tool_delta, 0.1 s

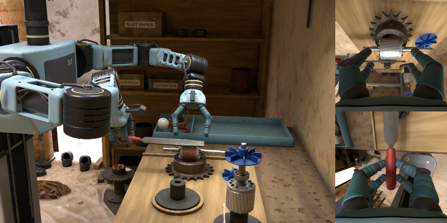R -132 418 1102, 16 90 41, -10 43 -90, 15, tips 19 -16 130, 19 16 130, -19 17 130, -19 -17 130. L 76 405 1128, -6 88 -47, 99 1 -11, 81, tips 19 48 131, 19 -49 131, -19 -48 132, -19 48 131. Camera 1346, 0 29 96, 100 0 0

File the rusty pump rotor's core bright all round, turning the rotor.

R512501509510490500485t500531483i499454462m500453457r499548455 L495500500501510501501t500500500i500500500m500500500r500500500
